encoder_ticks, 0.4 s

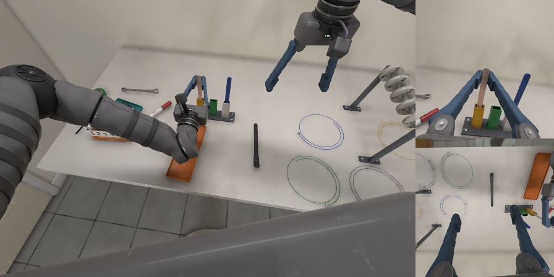R joints 99 65 -80 121 -124 129 -158, 419 -305 280, 0 0 -100, 19 98 0, 124. L joints 85 7 -130 104 10 -108 -18, 600 -80 177, 94 -34 8, -34 -94 0, 8. Camera 89 -13 613, 54 -10 -84, -18 -98 0
3171,2789,1133,3423,634,3519,247,124,3019,2129,572,3235,2167,821,1842,8

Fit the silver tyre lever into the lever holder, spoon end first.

3171,2789,1133,3423,634,3519,247,124,3016,2128,571,3233,2165,819,1843,29
